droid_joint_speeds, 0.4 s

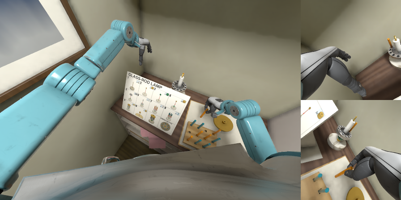R joints -18 27 17 127 25 -74 12, 343 -384 175, 0 0 -100, 99 -16 0, 0, tips 15 37 124, 16 58 125, 6 44 64. L joints 76 -7 -48 40 47 -57 0, 656 -57 356, 10 -11 -99, -80 58 -15, 96, tips 15 12 123, 21 -106 124, 4 -106 125. Torso joints 455. Base. Camera 100 -10 701, 57 -8 -82, -14 -99 0

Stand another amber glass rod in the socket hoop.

[0.87, -0.02, -0.55, -0.37, -0.24, -0.33, 0.15, 1.00, 0.000, 0.000, 0.000, 0.000, 0.000, 0.000, 0.000, 0.000, 0.000, 0.00, 0.00, 0.00, 0.00, 0.00, 0.00, 0.00, 0.00, 0.000, 0.000, 0.000, 0.000, 0.000, 0.000, 0.000, 0.000, 0.000, 0.000, 0.000, 0.000, 0.000]
